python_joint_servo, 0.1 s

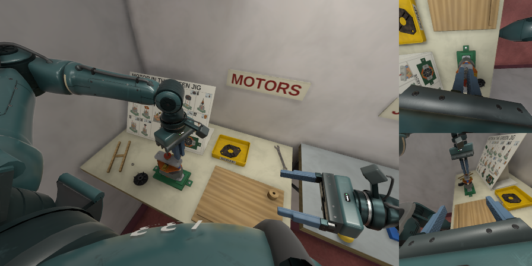R joints 52 69 -76 124 -40 35 -82, 339 -85 200, 1 95 -31, 100 -1 0, 92. L joints 104 58 -111 126 91 -78 141, 359 220 164, -1 -1 -100, -96 27 0, 9. Torso joints 443. Base. Head 24 44. Camera 104 34 555, 66 29 -69, 41 -91 0
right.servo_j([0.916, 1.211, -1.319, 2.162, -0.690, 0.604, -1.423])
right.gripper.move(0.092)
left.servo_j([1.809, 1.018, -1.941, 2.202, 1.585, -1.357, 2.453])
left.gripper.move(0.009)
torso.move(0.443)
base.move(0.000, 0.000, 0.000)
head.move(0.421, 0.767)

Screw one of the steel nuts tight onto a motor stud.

right.servo_j([0.916, 1.211, -1.320, 2.161, -0.691, 0.604, -1.421])
left.servo_j([1.776, 1.037, -1.959, 2.204, 1.540, -1.340, 2.592])
left.gripper.move(0.000)
